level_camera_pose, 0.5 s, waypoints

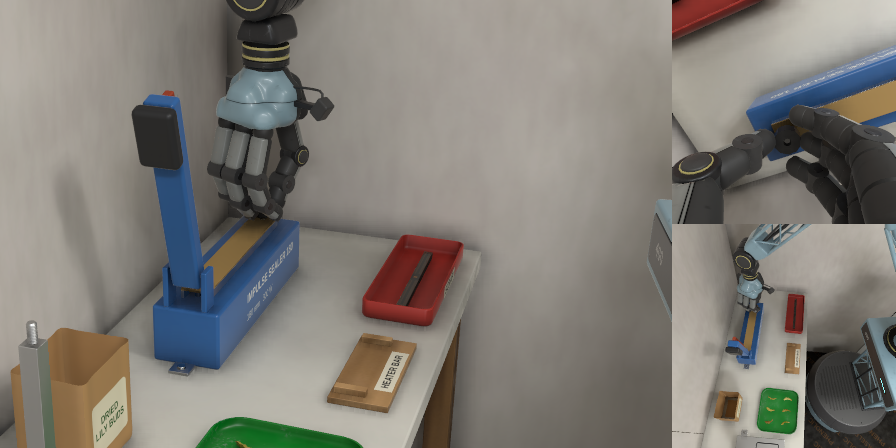R -77 497 1320, 0 100 0, -64 0 -77, 24, tips 0 -21 175, 30 13 176, 0 27 179, -30 14 176. Base. Camera 1428, 1 37 93, 100 -3 0
R481624580500600500436500423024t500500500i500500500m500500500r500500500 B500500500

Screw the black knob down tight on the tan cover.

R481624580500600500401500512009t500511496i500499500m500486496r500499500
